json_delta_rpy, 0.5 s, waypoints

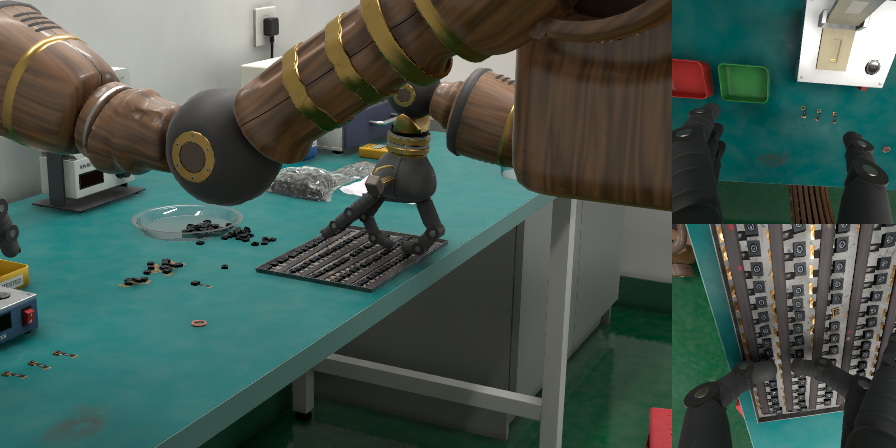R 503 -385 8, 9 0 -100, 100 1 9, 13, tips 0 -16 128, 23 103 129, 0 14 130, -23 103 129. L 699 237 137, 0 0 -100, 0 -100 0, 126, tips 0 76 145, 23 -74 147, 0 -74 147, -23 -74 147. Camera -157 994 485, 46 -84 -28, -88 -48 0

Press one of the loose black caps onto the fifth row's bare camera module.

{"right": {"position": {"x": -1.8, "y": -1.0, "z": -10.0}, "rotation": {"roll": 0.1, "pitch": 0.0, "yaw": 0.0}, "thumb": {"thumb_x": 0.0, "thumb_y": -0.6, "thumb_z": 0.8}, "index": {"index_x": 0.0, "index_y": 0.1, "index_z": 0.3}, "middle": {"middle_x": 0.0, "middle_y": 0.3, "middle_z": 0.7}, "ring": {"ring_x": 0.0, "ring_y": 0.1, "ring_z": 0.3}}, "left": {"position": {"x": 0.6, "y": -0.3, "z": -0.3}}}
